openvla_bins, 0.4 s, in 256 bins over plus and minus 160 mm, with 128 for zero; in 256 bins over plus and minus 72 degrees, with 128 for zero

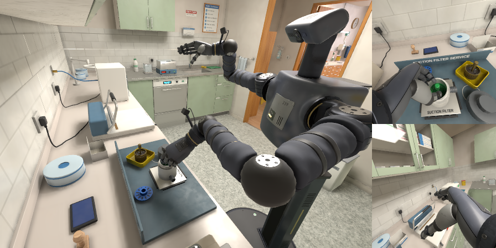R 0 -349 862, -81 58 -8, -55 -72 42, 96, tips 15 -12 123, 21 106 124, 4 106 125, -13 107 122, -28 104 102. L -75 143 689, -35 61 71, 74 -29 61, 15, tips 16 -25 124, 15 -66 126, 7 -45 66, -10 -42 59, -21 -40 53. Camera 550, 4 -89 -46

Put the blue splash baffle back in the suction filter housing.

128 128 128 128 128 128 255 128 128 128 128 128 128 128 128 128 128 128 128 128 128 128 128 118 123 128 128 128 38 128 128 128 128 128 128 128 129 130 128 129 131 128 128 129
